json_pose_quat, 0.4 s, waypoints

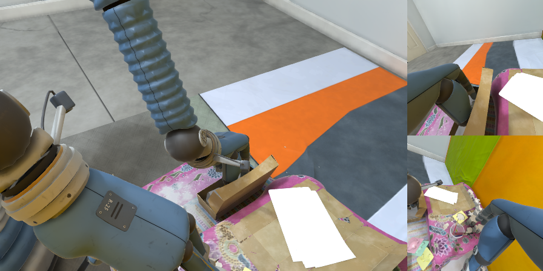R 687 -81 250, 0 0 -100, 100 0 0, 154, tips 26 -17 196, 37 167 198, 7 168 200, -22 168 194. L 800 299 37, 30 -1 -95, -12 -99 -3, 17, tips 26 -45 198, 28 -105 200, 11 -69 119, -18 -65 107. Camera 788 -278 741, -13 72 -69, 97 23 5
{"right": {"position": [0.687, -0.081, 0.250], "rotation": [0.001, -0.707, -0.707, 0.001], "gripper": 0.154, "thumb": [0.026, -0.017, 0.196], "index": [0.037, 0.167, 0.198], "middle": [0.007, 0.168, 0.200], "ring": [-0.022, 0.168, 0.194]}, "left": {"position": [0.800, 0.299, 0.037], "rotation": [0.003, -0.986, 0.063, -0.154], "gripper": 0.017, "thumb": [0.026, -0.045, 0.198], "index": [0.028, -0.105, 0.200], "middle": [0.011, -0.069, 0.119], "ring": [-0.018, -0.065, 0.107]}}

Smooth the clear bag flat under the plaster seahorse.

{"right": {"rotation": [0.000, -0.707, -0.707, 0.000]}, "left": {"position": [0.785, 0.311, 0.092], "rotation": [0.003, -0.986, 0.063, -0.153], "gripper": 0.037, "thumb": [0.026, -0.029, 0.198], "index": [0.026, -0.121, 0.200], "middle": [0.011, -0.070, 0.119]}}
